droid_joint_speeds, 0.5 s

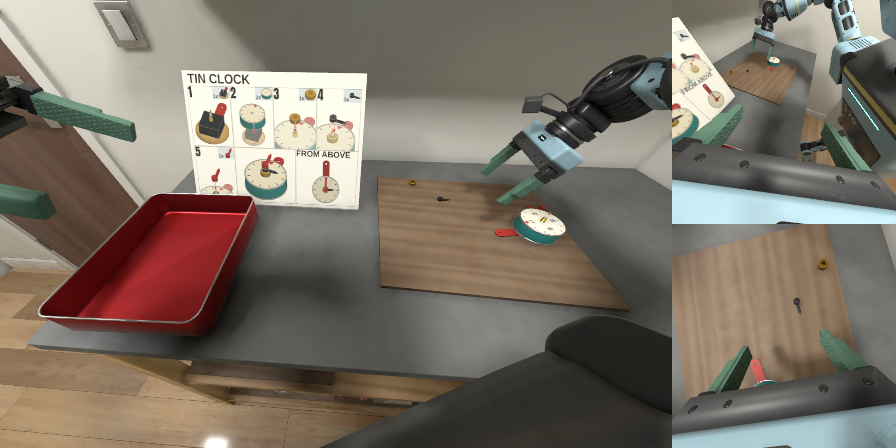R joints 11 135 -14 90 -8 55 -96, 498 -481 955, 22 41 -89, 92 -40 5, 95. L joints 100 40 -28 103 -54 87 -32, 452 134 1142, -17 -90 -41, -98 19 -2, 110. Torso joints 338. Base. Camera 214 -25 1240, 67 -21 -71, -30 -95 0

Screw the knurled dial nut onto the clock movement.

[-0.92, 0.21, 1.15, -0.73, -0.81, 0.56, -0.25, 0.14, -0.01, 0.00, 0.00, 0.01, 0.00, 0.00, 0.00, 0.00, 0.002, 0.000, 0.000, 0.000]
